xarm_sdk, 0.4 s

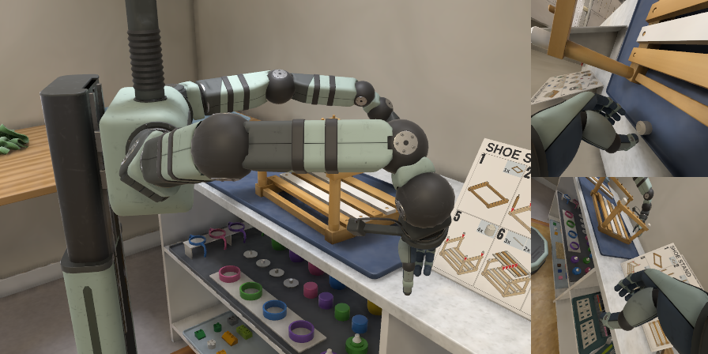R 469 -453 174, -1 1 -100, 43 90 1, 42, tips 13 12 105, 18 66 105, 3 66 105, -11 67 102. L 702 187 65, 24 10 -97, -37 93 0, 36, tips 13 -15 104, 18 -64 106, 3 -64 105, -10 -64 102. Base. Camera 186 -1139 634, 9 92 -38, 99 -10 -2
right.set_servo_cartesian([468.7, -452.8, 174.2, 179.7, -0.5, 154.6])
right.set_gripper_position(438)
right.move_thumb(13.1, 12.2, 104.7)
right.move_index(17.7, 66.4, 105.3)
right.move_middle(3.3, 66.3, 105.3)
right.move_ring(-10.8, 66.7, 102.4)
left.set_servo_cartesian([702.3, 186.7, 64.7, 179.9, 15.1, -158.3])
left.set_gripper_position(381)
left.move_thumb(13.1, -14.9, 104.4)
left.move_index(17.8, -63.7, 105.5)
left.move_middle(3.1, -63.5, 105.4)
left.move_ring(-10.2, -64.0, 102.0)
base.move(0.0, 0.0, 0.0)

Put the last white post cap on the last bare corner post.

right.set_servo_cartesian([468.1, -452.6, 174.5, 179.7, -0.5, 154.6])
right.set_gripper_position(442)
right.move_index(17.7, 66.5, 105.3)
right.move_middle(3.4, 66.1, 104.6)
right.move_ring(-10.8, 66.9, 102.4)
left.set_servo_cartesian([708.7, 190.7, 64.0, 179.7, 15.8, -158.5])
left.set_gripper_position(380)
left.move_thumb(13.1, -14.2, 104.4)
left.move_index(17.8, -63.6, 105.5)
left.move_middle(3.1, -64.0, 105.4)
left.move_ring(-10.2, -64.5, 101.9)
